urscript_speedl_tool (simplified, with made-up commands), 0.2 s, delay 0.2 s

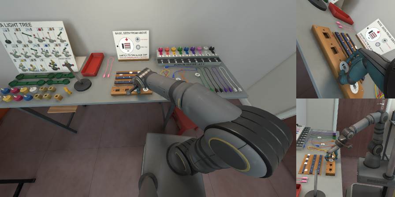R -69 461 378, -2 100 2, -42 -2 91, 16, tips 14 19 90, 14 59 91, 5 37 56. Base. Camera 479, 0 83 56, 100 0 0

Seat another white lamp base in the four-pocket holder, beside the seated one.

speedl(in_tool([0.000, 0.000, 0.000, 0.00, 0.00, 0.00]), a=5)
rq_move(203)
set_thumb([0.000, -0.020, 0.000])
set_index([-0.004, 0.023, 0.003])
set_middle([0.000, 0.000, 0.000])
set_base([0.000, 0.000, 0.00])
